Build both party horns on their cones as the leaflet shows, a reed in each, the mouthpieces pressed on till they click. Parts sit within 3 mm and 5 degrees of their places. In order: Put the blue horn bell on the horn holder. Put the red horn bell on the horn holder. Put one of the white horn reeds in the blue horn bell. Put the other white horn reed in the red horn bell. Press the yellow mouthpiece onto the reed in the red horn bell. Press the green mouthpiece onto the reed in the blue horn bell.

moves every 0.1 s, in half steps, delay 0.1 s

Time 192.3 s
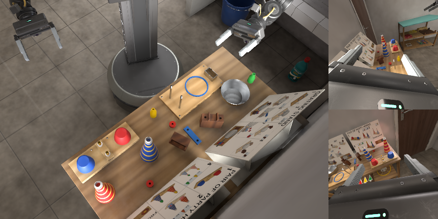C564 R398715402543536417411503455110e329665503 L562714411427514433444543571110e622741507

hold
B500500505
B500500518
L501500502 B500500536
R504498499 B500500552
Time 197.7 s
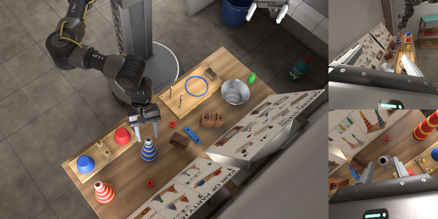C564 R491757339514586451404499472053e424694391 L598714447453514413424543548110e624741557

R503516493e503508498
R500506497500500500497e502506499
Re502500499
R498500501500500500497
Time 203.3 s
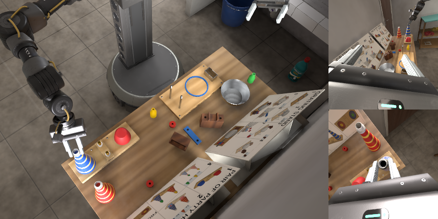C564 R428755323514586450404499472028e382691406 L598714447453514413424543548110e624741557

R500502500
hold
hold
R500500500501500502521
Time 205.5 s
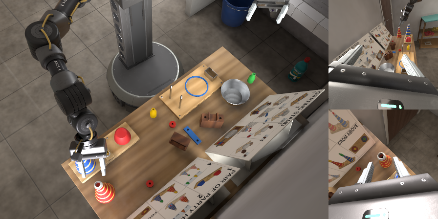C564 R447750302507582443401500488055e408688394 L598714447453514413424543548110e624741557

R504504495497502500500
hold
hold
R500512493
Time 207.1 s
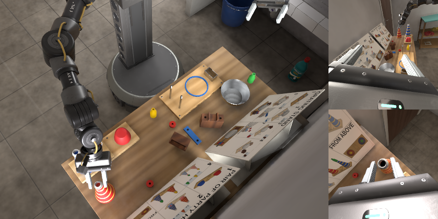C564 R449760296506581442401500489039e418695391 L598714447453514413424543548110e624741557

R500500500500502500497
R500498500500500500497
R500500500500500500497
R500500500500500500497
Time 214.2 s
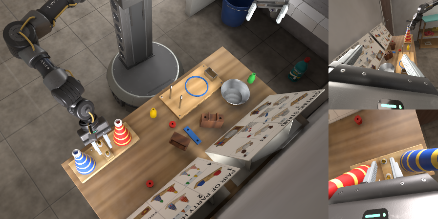C564 R449778334530586459419500441036e385699403 L598714447453514413424543548110e624741557

R504516495500500500496
R507532490500500500490
R507538493
R502534496
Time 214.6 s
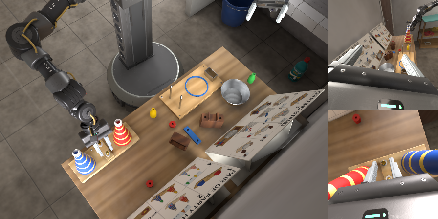C564 R450782333530586459419500441027e386700402 L598714447453514413424543548110e624741557

R500520500
hold
hold
R500500500500500500474
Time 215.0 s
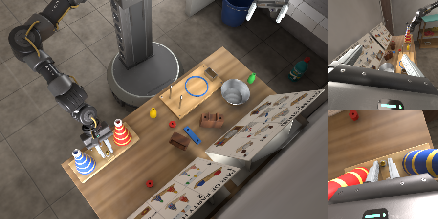C564 R450785333530586459419500441026e388702402 L598714447453514413424543548110e624741557

hold
hold
hold
hold
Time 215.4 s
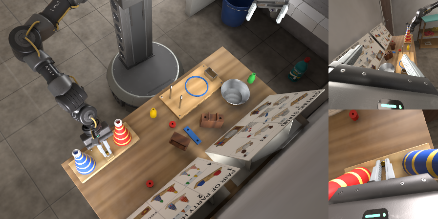C564 R450785333530586459419500441012e388702402 L598714447453514413424543548110e624741557

hold
R500484500
R498466501
R494456499500502500500
R488452497500506500500
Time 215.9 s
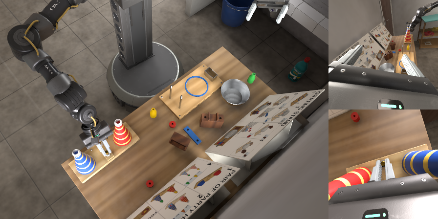C564 R450782333530586459419500441011e387701402 L598714447453514413424543548110e624741557

R479438495500508500500
R472422496500512500500e484468509
R466410495500514500500e484460512
R463404493501516502500e487466509
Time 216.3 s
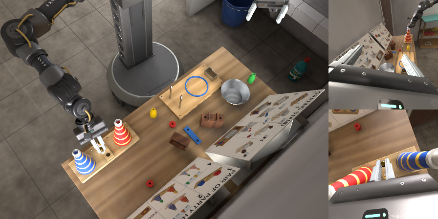C564 R446769332528586457416500446011e383696404 L598714447453514413424543548110e624741557

R460406492501518502500e488472511
R456408490500520500500
R447418489501522502500
R443428489501524502500
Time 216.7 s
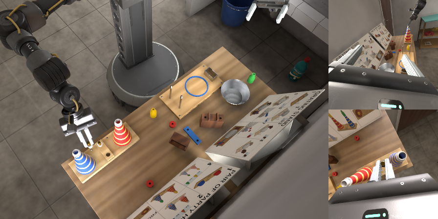C564 R437749331522586454410500457011e380690407 L598714447453514413424543548110e624741557

R450462492500522500500
R461498494500516500500
R478510494
R492504496501504502500
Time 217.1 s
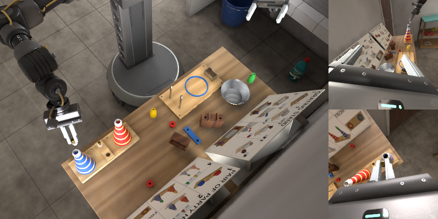C564 R427740329515586451404501471011e378688408 L598714447453514413424543548110e624741557

R500500500
hold
R502498499
R504500485
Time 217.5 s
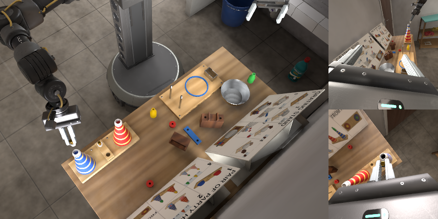C564 R426741329514586452404500473011e378688408 L598714447453514413424543548110e624741557

R508502474
R509506471
R508510477
R505514486
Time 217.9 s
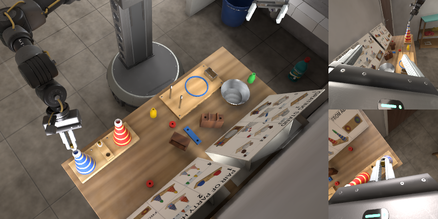C564 R427742324514586452404500473011e382687406 L598714447453514413424543548110e624741557

R500518497
R498520501
R500518500
R500518500
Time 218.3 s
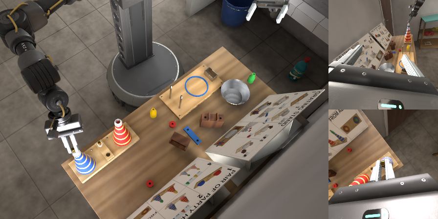C564 R428745323514586451404500473011e383688405 L598714447453514413424543548110e624741557

R501516502
R501510502
R498504501
hold
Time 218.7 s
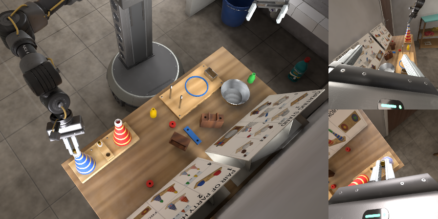C564 R428748323514586451404500473011e383689405 L598714447453514413424543548110e624741557

hold
R500500500502500499520
hold
hold
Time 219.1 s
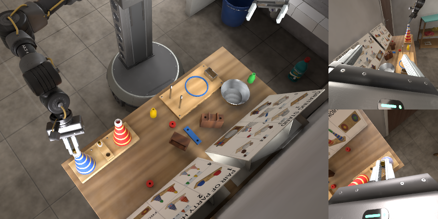C564 R428748323514586452404500473011e382689405 L598714447453514413424543548110e624741557

hold
R500500500
hold
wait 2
R500482500
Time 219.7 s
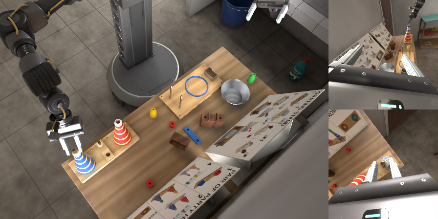C564 R428749323514586452404501473031e382689405 L598714447453514413424543548110e624741557

R501466502
R508466511500502500500
R513478525500504500500
R522496541501508502500
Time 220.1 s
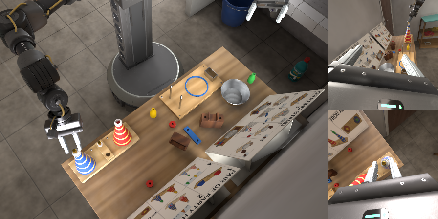C564 R428744324514587452404501473031e383688405 L598714447453514413424543548110e624741557

R529518553501512502503e494496505
R529552550501512502500e496510501
R525576541500510500500e497520500
R520592538503508500500e499526498
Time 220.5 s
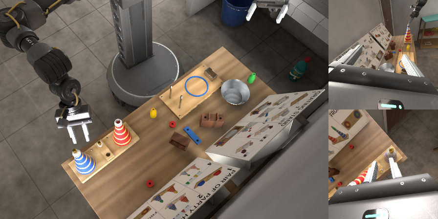C564 R434747333510587451402500480034e381688406 L598714447453514413424543548110e624741557

R519594536503508500500
R520590535502506499500
R519584533502506499500
R514566529500506500500
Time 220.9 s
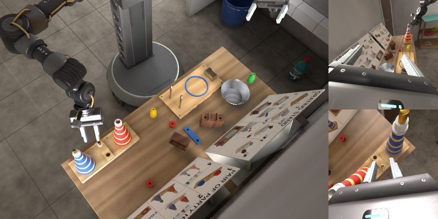C564 R438767341507587451401500486034e382694405 L598714447453514413424543548110e624741557

R510546520500504500500
R505524511
hold
hold
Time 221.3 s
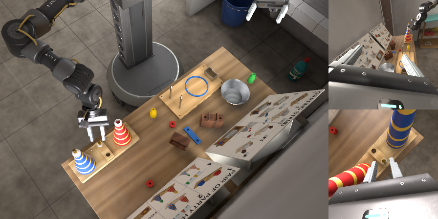C564 R441778345505587452401500489034e384698403 L598714447453514413424543548110e624741557

hold
hold
hold
R500516493500500500497
R501530487
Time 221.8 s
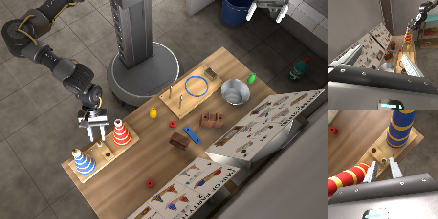C564 R441778345505587452401500489034e384698404 L598714447453514413424543548110e624741557

R502538489
R501534494500500500494
R500520500
hold
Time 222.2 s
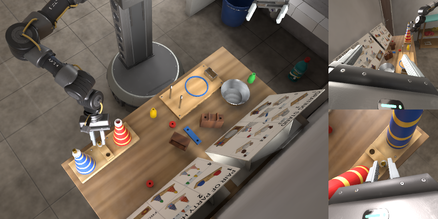C564 R441785343505588452401500489025e386700402 L598714447453514413424543548110e624741557

R500500500
R500500500500500500475
hold
hold
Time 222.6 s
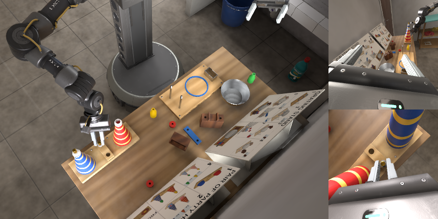C564 R441786343505587452401500489012e386701402 L598714447453514413424543548110e624741557

hold
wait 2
R500484500
R500466500
R504456505500498500500
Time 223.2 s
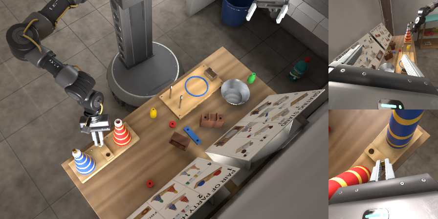C564 R441785343505587452401500489011e386700402 L598714447453514413424543548110e624741557

R509454509500496500500
R517440513500492500500
R525420517500488500500e498462504
R528408522500486500500e500458503
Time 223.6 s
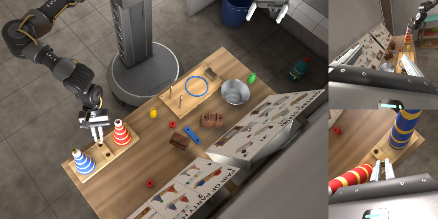C564 R443774345507587452401500486011e385697403 L598714447453514413424543548110e624741557

R530404525501484502500
R533404528501482502500
R537408530501480502500e511450502
R543416533503478500500e514434505
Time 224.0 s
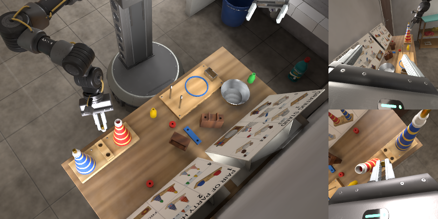C564 R449754350512587453403500474011e385689404 L598714447453514413424543548110e624741557

R546428536503476500500e515434507
R539464533500480500500e511460505
R530496525500484500500
R515510514
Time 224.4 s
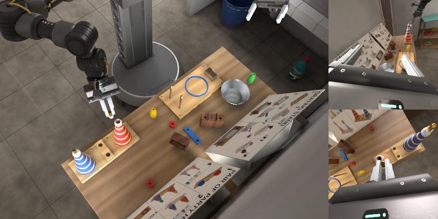C564 R458740357519588456409500460011e387677405 L598714447453514413424543548110e624741557

R505506504
hold
hold
hold
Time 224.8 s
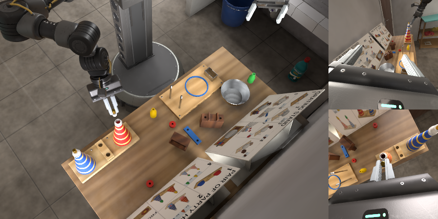C564 R460741358521588457410500456011e388677405 L598714446453514413424543548110e624741557

hold
R507500485
R513500473
R514504472
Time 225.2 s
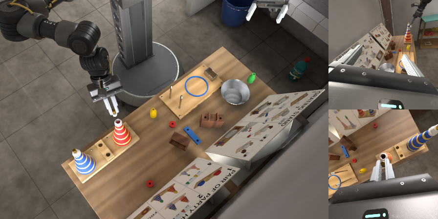C564 R460741357521588457410500456011e388677404 L598714447453514413424543548110e624741557

R510510480499500498500
R505516489
R499518496
R500518500
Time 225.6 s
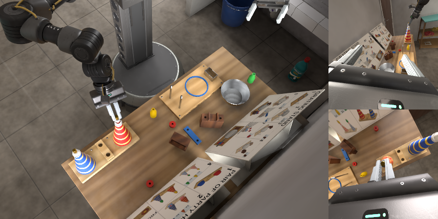C564 R463743353521588457410500456011e391678403 L598714447453514413424543548110e624741557

R501520502
R500518500
R498516501
R498510501
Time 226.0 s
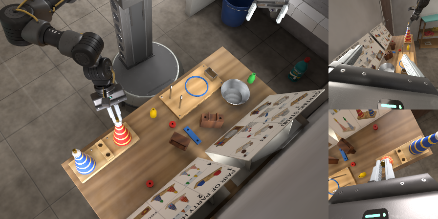C564 R463747353521588457410500456011e391679402 L598714447453514413424543548110e624741557

hold
R500500500
hold
R500500500500500500521
hold
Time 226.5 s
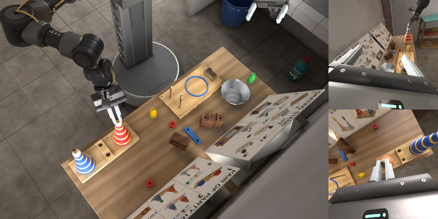C564 R463749353521588457410500456011e391680402 L598714447453514413424543548110e624741557

hold
hold
hold
hold
R500482500
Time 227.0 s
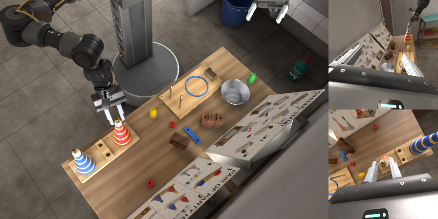C564 R463749353522588457410500456032e391680402 L598714447453514413424543548110e624741557

R501468502
R510466510500498500500
R520476520500496500503
R539490536500494500500e521480495
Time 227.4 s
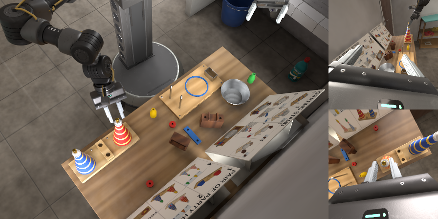C564 R463744354522588457410501456032e391678403 L598714447453514413424543548110e624741557

R553506553498492501505e535480490
R561526560498490501500e541490485
R562544561500490500500
R558560557499490498500
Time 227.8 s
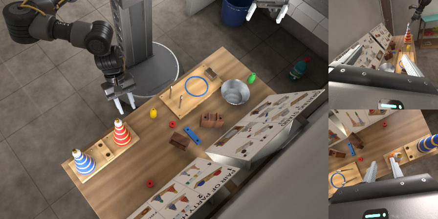C564 R473745363524587457413500451037e398675400 L598714447453514413424543548110e624741557

R552570551499490498500
R547576548500492500500
R543578546500492500500
R540580542499492498500e553536481
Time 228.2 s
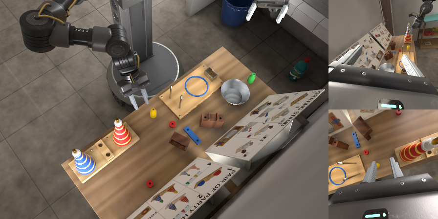C564 R485759374527587458416500445037e409679395 L598714447453514413424543548110e624741557

R536574536499494498500
R526560528
R517544520502496499500
R510522510
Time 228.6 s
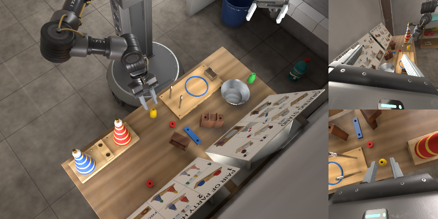C564 R492774382529587459419499442037e420687392 L598714447453514413424543548110e624741557

hold
hold
hold
R503516493
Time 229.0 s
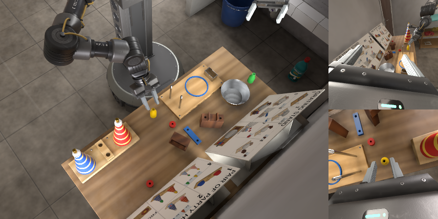C564 R494777383530587460419500441037e421689391 L598714447453514413424543548110e624741557

R505532489500500500492
R503538490
R501534494
R500520497
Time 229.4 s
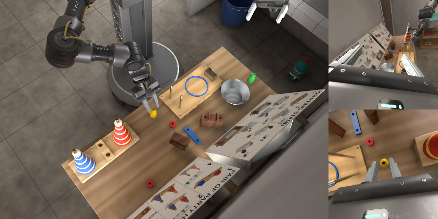C564 R494783382530587460419500441029e422693391 L598714447453514413424543548110e624741557

hold
hold
R501498502500500500471
R500500500
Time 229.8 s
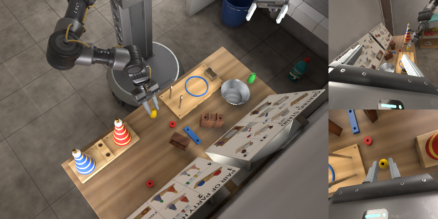C564 R495785381530587460419500441029e422695391 L598714447453514413424543548110e624741557

hold
hold
hold
hold
R500482500
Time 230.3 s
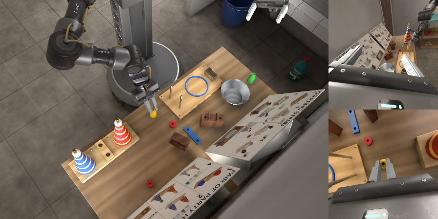C564 R495785381530587460419500441015e422695391 L598714447453514413424543548110e624741557

R498462501
R493454497
R484456492e482464506
R473444483
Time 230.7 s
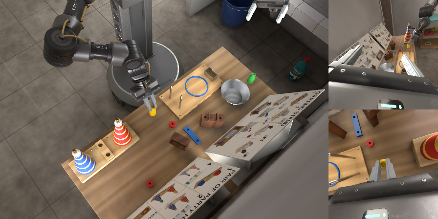C564 R494778381530587460419500441015e420691391 L598714447453514413424543548110e624741557

R460426475
R451416469
R447414467
R443414465
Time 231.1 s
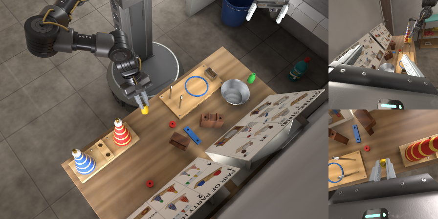C564 R485762376530587460419500441015e409683395 L598714447453514413424543548110e624741557

R441418463
R437420461
R435422458e440480533
R435428458
